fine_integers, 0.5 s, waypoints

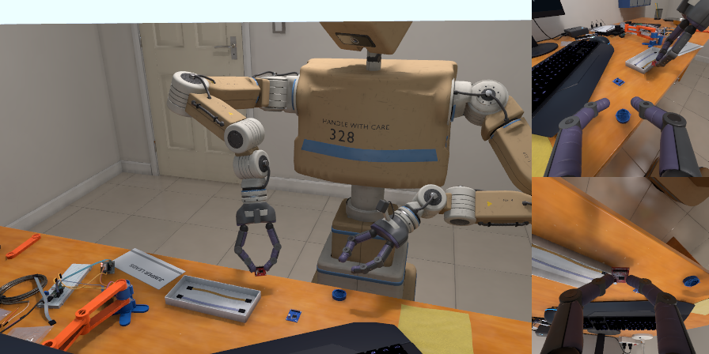R 445 -184 63, 35 18 -92, -46 89 0, 17, tips 0 -17 146, 0 16 146. L 409 21 86, 64 -64 -42, -71 -71 0, 30, tips 0 23 146, 0 -23 147. Camera 1277 152 672, -86 -32 -40, -34 94 -4
44530,-18383,6271,-6427,26665,1289,1691,0,-1747,14576,0,1604,14628,40889,2069,8639,21723,-9020,13861,3015,0,2347,14606,0,-2328,14694

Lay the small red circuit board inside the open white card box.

47758,-22082,6202,-11384,25114,2396,190,0,-1196,14376,0,756,14326,40890,2062,8680,21718,-8964,13783,2997,0,2389,14649,0,-2305,14686
